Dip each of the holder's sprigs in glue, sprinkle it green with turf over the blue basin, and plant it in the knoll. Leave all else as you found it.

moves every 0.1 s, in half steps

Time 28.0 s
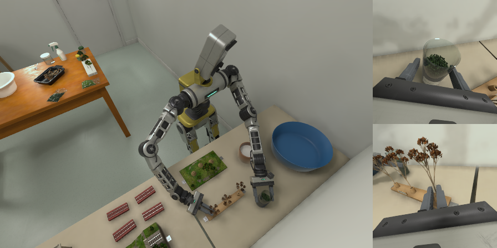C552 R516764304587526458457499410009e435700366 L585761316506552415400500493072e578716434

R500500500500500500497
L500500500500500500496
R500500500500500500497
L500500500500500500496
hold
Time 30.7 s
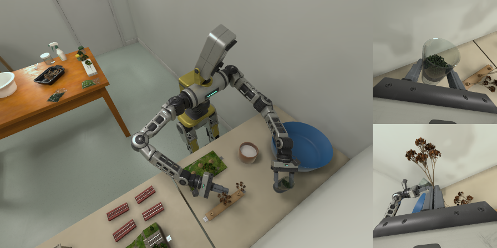C552 R534723319595505469475572435002e426690371 L604733326493563423400499508057e599703440

R547494549551494481500 L542458529504510502500
R549494551551494481500e521496484 L541458531503510500500
R550494553552494483500 L540458533502512499500
R553492553554494485500 L540458533500512500500
R554494555553494487500 L540460533500512500500
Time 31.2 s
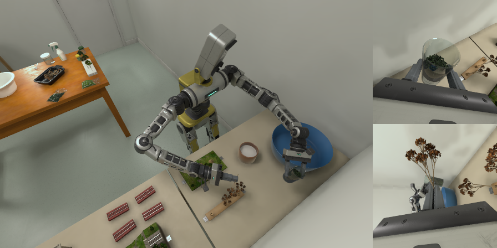C552 R547721333597502476492597477002e432690367 L615722335485565425402498519057e607698445

R552494556554494489500 L541460534499512498500
R552492559554492492500e531496481 L539460535498512497500
R552490559555492493500 L539462535499512496500
R552490559555494496500 L541462537498510494500
R550494563555494496500 L541462537498512494500
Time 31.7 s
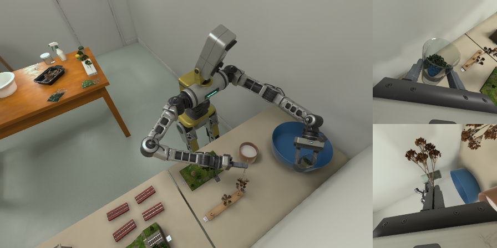C552 R562719349599506485499596529002e440689363 L626711345479564426404502529057e613693450

R548496564555494496500e544492482 L542464539497512492500
R545500559556496498500e548488484 L540466540497512490500e514490512
R542506559556498501500 L541472544499514486500
R539510558556500501500 L542478546502514483500
R539514561557502502500 L545478546503516480500
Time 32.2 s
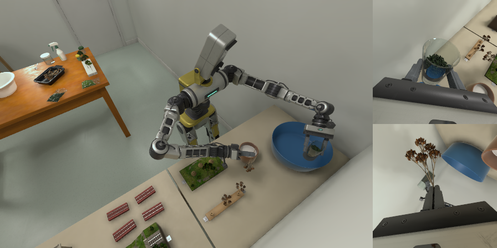C552 R573719364599510491499572570002e453688358 L636703355477566428409512540057e617689455

R537516562555504503500e559496488 L545480549504516479500e505484506
R538516564554508502500e564498492 L543484550505516476500e516470521
R537516565554510502500 L542486549505514476500
R534516567552510503500 L541484544504512479500
R531516567551512504500 L529488535505512484500
